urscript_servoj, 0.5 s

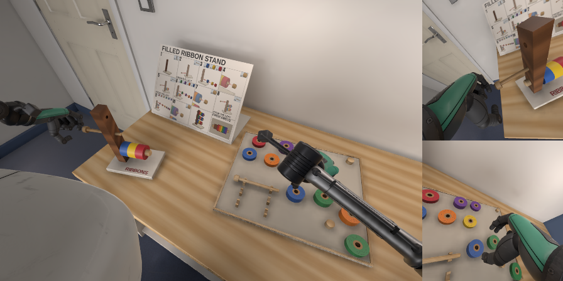R joints 87 71 -72 123 44 -95 89, 534 -322 109, 8 -6 -100, 74 -67 10, 57, tips 15 11 125, 24 83 125, 6 83 125, -10 40 66, -22 39 59. L joints 99 85 -80 99 91 -56 15, 563 408 132, -1 -17 -99, -100 4 0, 19, tips 17 -23 106, 17 -71 108, 7 -44 74, -10 -40 66, -21 -39 59. Torso joints 149. Base. Camera 178 -152 601, 67 17 -72, 20 -98 -4
servoj([1.5254, 1.2318, -1.2507, 2.1381, 0.7609, -1.6595, 1.5610]) # right
rq_move(103) # right
set_thumb([0.015, 0.011, 0.125]) # right
set_index([0.024, 0.083, 0.125]) # right
set_middle([0.006, 0.083, 0.125]) # right
set_ring([-0.010, 0.040, 0.066]) # right
set_little([-0.022, 0.039, 0.059]) # right
servoj([1.7326, 1.4869, -1.3982, 1.7275, 1.5919, -0.9845, 0.2544]) # left
rq_move(205) # left
set_thumb([0.017, -0.023, 0.106]) # left
set_index([0.017, -0.071, 0.108]) # left
set_middle([0.007, -0.044, 0.074]) # left
set_ring([-0.010, -0.040, 0.066]) # left
set_little([-0.021, -0.039, 0.059]) # left
set_torso([0.149])
set_base([0.000, 0.000, 0.0000])

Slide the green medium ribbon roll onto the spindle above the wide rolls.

servoj([1.5334, 1.3182, -1.3036, 1.9755, 0.8436, -1.5969, 1.5941]) # right
set_index([0.024, 0.082, 0.125]) # right
set_middle([0.006, 0.083, 0.126]) # right
set_ring([-0.010, 0.041, 0.065]) # right
set_little([-0.021, 0.039, 0.059]) # right
servoj([1.7342, 1.4869, -1.3968, 1.7276, 1.5915, -0.9870, 0.2547]) # left
rq_move(204) # left
set_index([0.018, -0.071, 0.108]) # left
set_ring([-0.010, -0.041, 0.066]) # left
set_little([-0.021, -0.039, 0.060]) # left
set_base([0.000, 0.000, -0.0007])
